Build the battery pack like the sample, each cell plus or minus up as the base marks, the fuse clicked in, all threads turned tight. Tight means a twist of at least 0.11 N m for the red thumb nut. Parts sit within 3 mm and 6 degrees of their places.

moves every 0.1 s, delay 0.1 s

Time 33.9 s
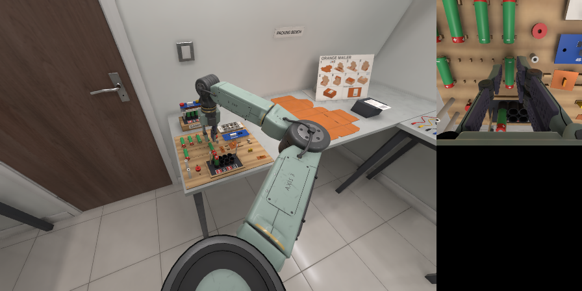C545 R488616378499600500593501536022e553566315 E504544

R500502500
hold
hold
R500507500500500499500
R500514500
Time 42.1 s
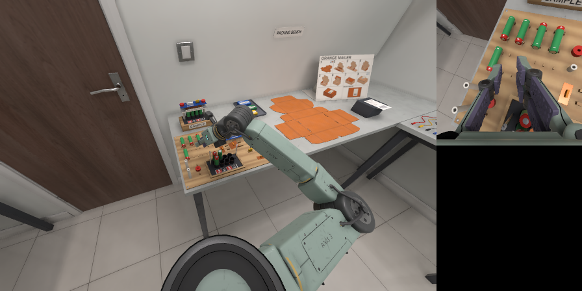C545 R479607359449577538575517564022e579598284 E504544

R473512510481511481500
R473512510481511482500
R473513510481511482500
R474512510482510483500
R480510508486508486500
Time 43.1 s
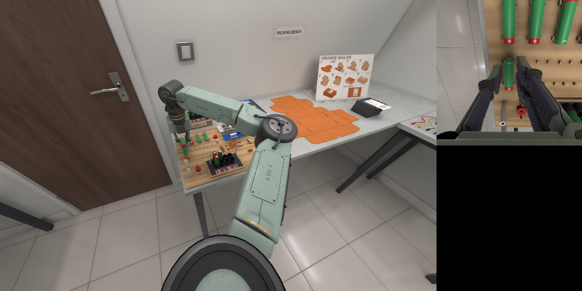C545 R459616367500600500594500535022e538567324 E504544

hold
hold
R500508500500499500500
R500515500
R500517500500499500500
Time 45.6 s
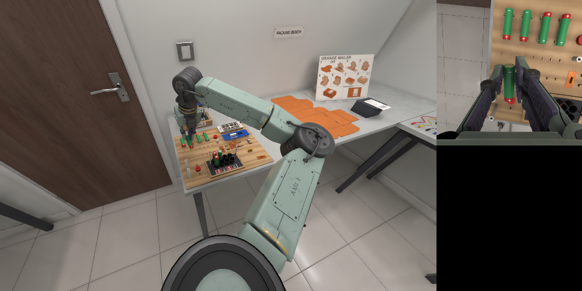C545 R467599363478595522588509547017e555566314 E504544

R527484487519490518500
R528486487519490518500
R527488487519490518500
R527490487519490518500
R528490487520490518500
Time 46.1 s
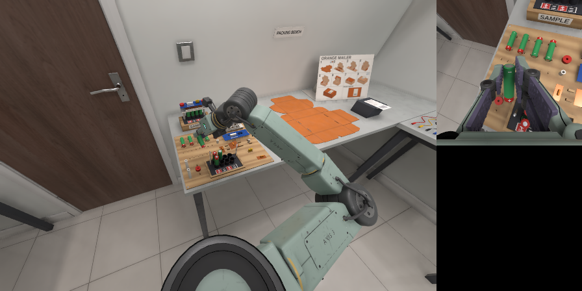C545 R482591356444569545573515567017e578591287 E504544

R528490488520489519500
R528492488519489518500
R528496488519490518500
R528501488519490517500
R527512489519490517500
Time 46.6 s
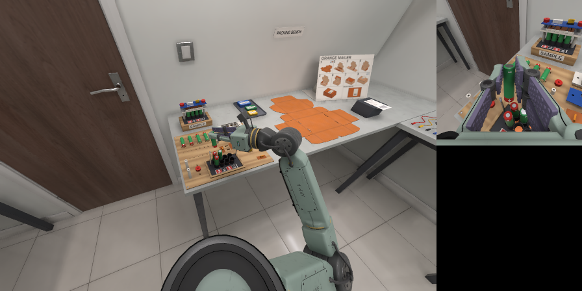C545 R497587349418527550554509583017e573630260 E504544

R524523490517491515500
R515536494511494510500
R506542497505496504500
R501536499
R500525500
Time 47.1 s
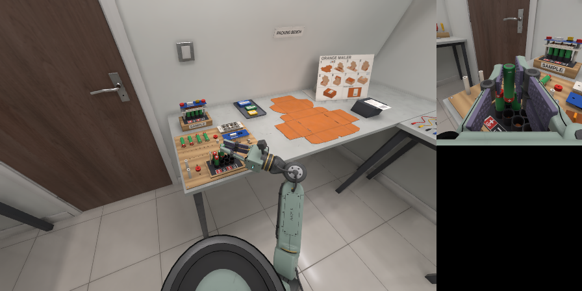C545 R506603346410499544544499590017e544658248 E504544

R499513500499499499500
R499507500
hold
R500501500
hold
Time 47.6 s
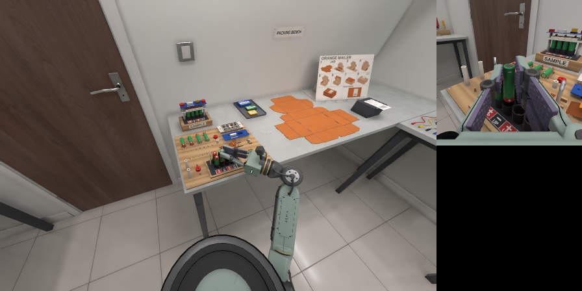C545 R506607346410500543543500590017e542659248 E504544

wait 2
R500502500
R500504500
R500505500
R500504500
R500505500
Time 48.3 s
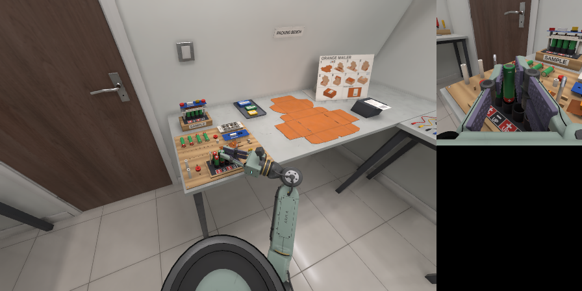C545 R506609346410500543543500590017e540660247 E504544

R500505500
R500505500
R500505500
R500506500
R500506500
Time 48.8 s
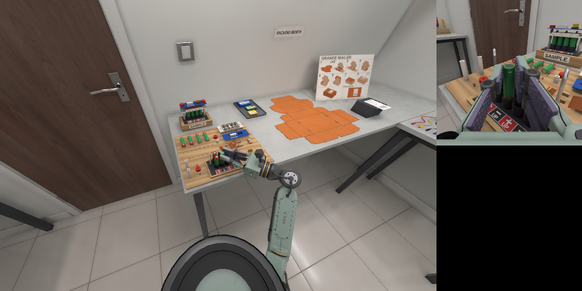C545 R506611346410500543543500590017e539661247 E504544

R500505500
R500505500
R500504500
R500503500
R500502500
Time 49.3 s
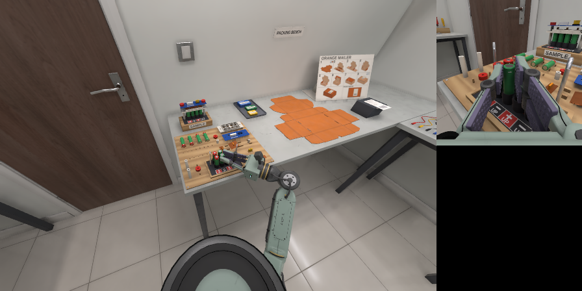C545 R506614346410500543543500590017e536662247 E504544

hold
hold
R500500500500500500510
R500500500500500500504
hold
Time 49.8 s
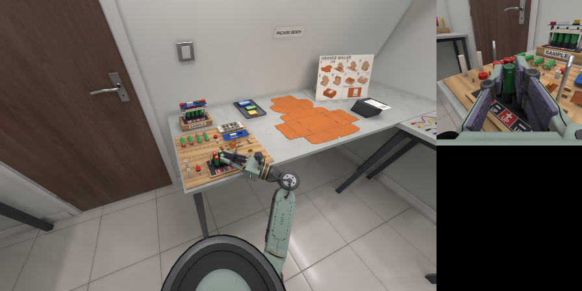C545 R506614346410500543543500590021e536662247 E504544

hold
R501496499
R503489498
R503478499
R502466501499501499500
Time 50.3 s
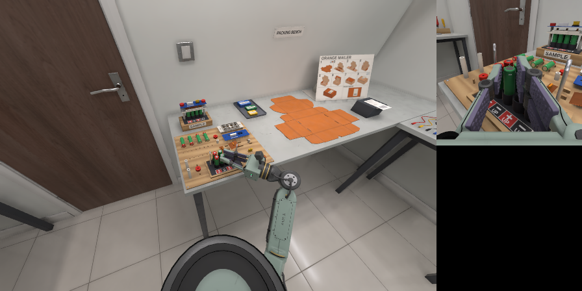C545 R506612345410500543543500590022e538662247 E504544

R497464506495503496500
R493475514490505491500
R489489522486507487500
R487500527483509485500
R485507529481511483500
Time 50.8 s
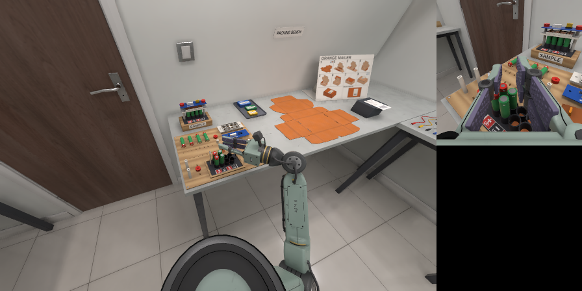C545 R504599351414517548549506587022e559647253 E504544

R485510530480511482500
R485511531481511482500
R485512531481511482500
R485513531480511482500
R484513532480511482500
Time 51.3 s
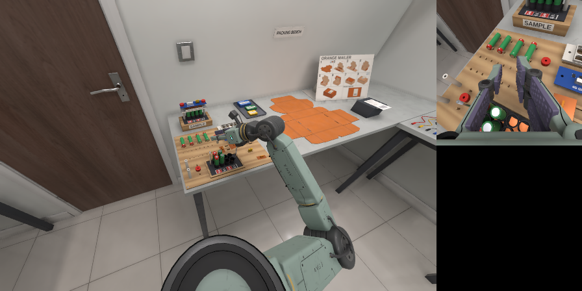C545 R496603367435560548567515572022e576617274 E504544

R484513532480511482500
R484513533480510481500
R485513533481510481500
R484513533481511482500
R484514532481511482500
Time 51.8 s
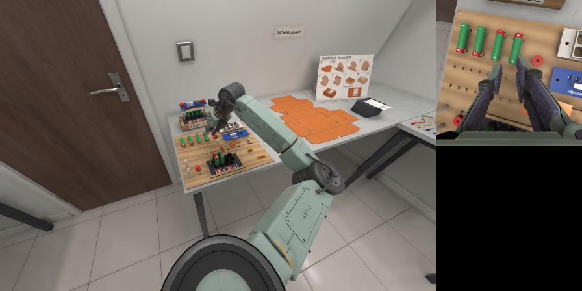C545 R486611385472592526585512551022e560583311 E504544

R485513530482510483500
R488511525485508485500
R492508517490505490500
R496506510494503494500
R499504505497502496500
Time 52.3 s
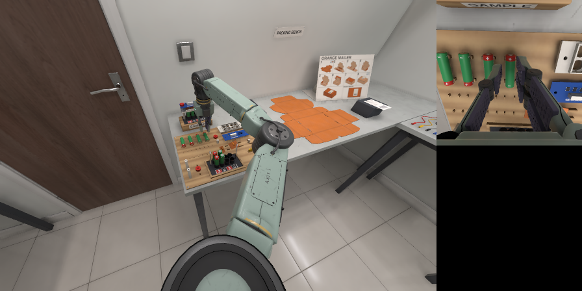C545 R480615397497600503593502537022e536573326 E504544

R500502502
hold
hold
hold
R500508501
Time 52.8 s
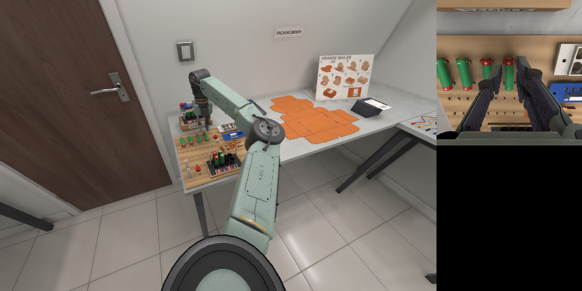C545 R480616399500600500593500535022e532572327 E504544

R500515501
R500517500499499500500
R500513500
R499508500
R499505500
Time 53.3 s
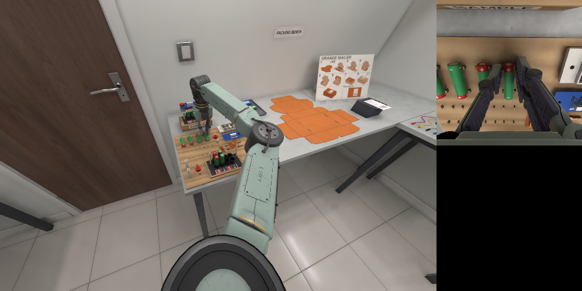C545 R480623399500600500593500536022e532575327 E504544

R500503500
R500501500500500500488
hold
hold
hold
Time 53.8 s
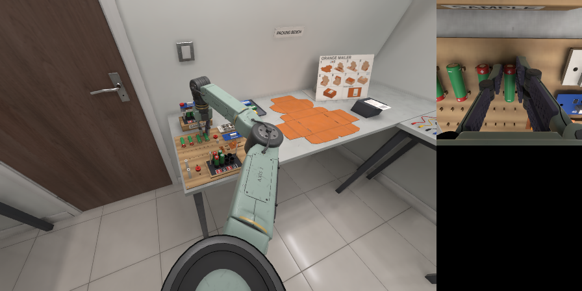C545 R479624399500600500593500536020e532576328 E504544

hold
hold
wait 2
R500499500
R500492500501500500500
R501484498502500502500
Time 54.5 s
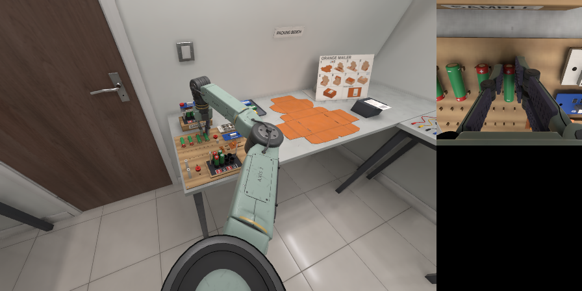C545 R480623399500600500593500536017e533575327 E504544

R506476491507497506500e527501488
R511473483513494511500e550507476
R514476477517493515500
R516479474520492518500
R516485472520491518500
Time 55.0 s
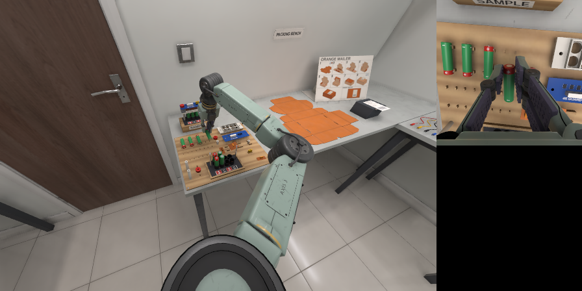C545 R484613392483596520589507544017e550579318 E504544

R517484472521490518500
R517483471520490518500
R518484472520491518500
R518486473520491518500
R518486472521491518500
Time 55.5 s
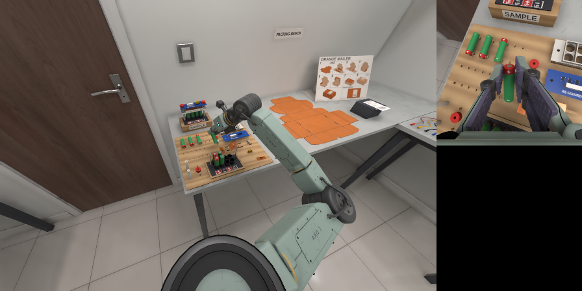C545 R494604375446568549575514564017e576607284 E504544

R518486472521491518500e496565447
R519487472522491518500e485567450
R518488472521490518500e474564456
R517489473520490517500
R517495474520491517500
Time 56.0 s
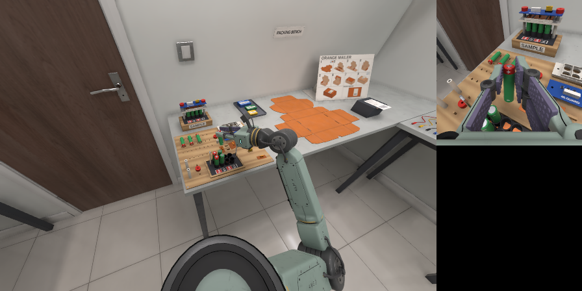C545 R503595362423530557562508578017e571632262 E504544

R516503478518492515500
R511517485513494510500
R506529491507496506500
R501529497
R499522500
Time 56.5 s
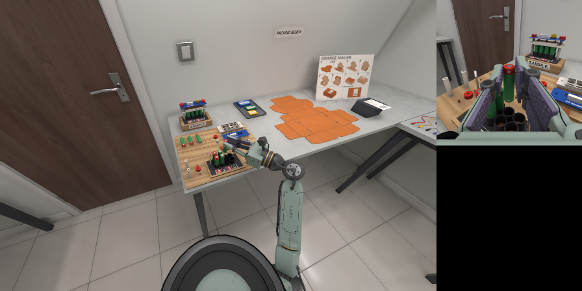C545 R509602353415500553553500585017e549655250 E504544

R499513500500499500500
R500507500
hold
hold
hold
R500501501
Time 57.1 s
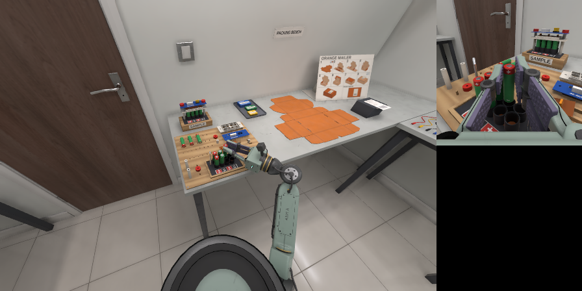C545 R509607353415500552552500585017e543658249 E504544

R500503501
R499504500500500499500
R499505500
R500505500
R500505500
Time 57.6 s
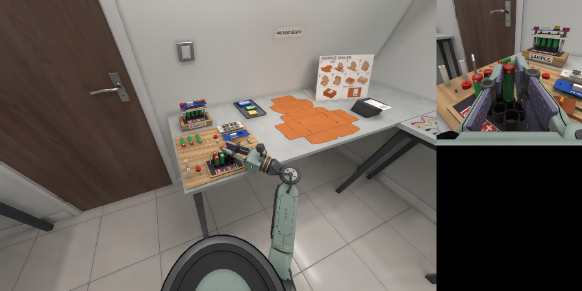C545 R509609353415500552552500585017e543659248 E504544

R500505500
R500505500
R500505500
R500505500
R500505500
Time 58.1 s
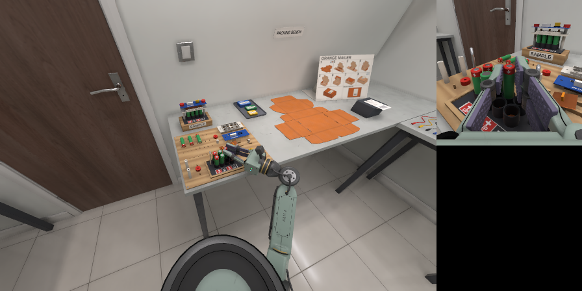C545 R509612353415500552552500585017e541660248 E504544

R500505500
R500505500
R500504500
R500503500
hold
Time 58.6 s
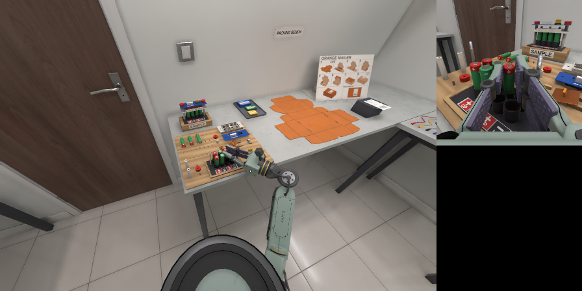C545 R509614353415500552552500585017e538661248 E504544

hold
R500501500500500500510
R500501500500500500504
hold
hold
hold
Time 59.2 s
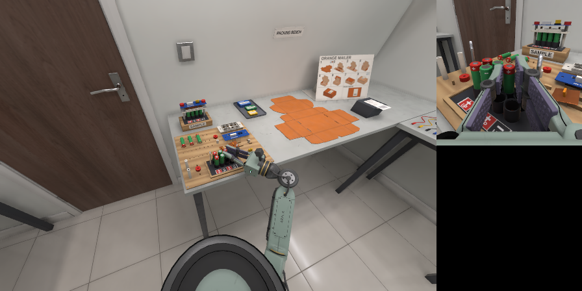C545 R509614353415500552552499585017e538661247 E504544

hold
R501495499
R503488498
R504477498
R502464499
